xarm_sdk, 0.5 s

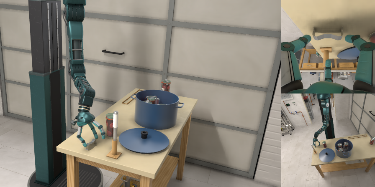R 371 -312 53, 51 -7 -86, 54 80 26, 100, tips 0 -58 153, 50 29 153, -50 29 153. Base. Camera 958 -1524 793, -26 91 -33, 95 30 7
arm.set_servo_cartesian([371.0, -312.0, 53.1, 163.4, 26.2, 138.3])
arm.set_gripper_position(573)
arm.move_thumb(0.0, -58.4, 152.6)
arm.move_index(50.5, 29.1, 152.7)
arm.move_middle(-49.9, 28.8, 152.6)
base.move(0.0, 0.0, 0.0)

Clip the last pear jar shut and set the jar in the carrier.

arm.set_servo_cartesian([370.5, -312.1, 39.7, 163.5, 26.3, 138.3])
arm.set_gripper_position(561)
arm.move_thumb(0.0, -55.5, 152.6)
arm.move_index(48.4, 27.5, 152.7)
arm.move_middle(-47.6, 27.3, 152.6)
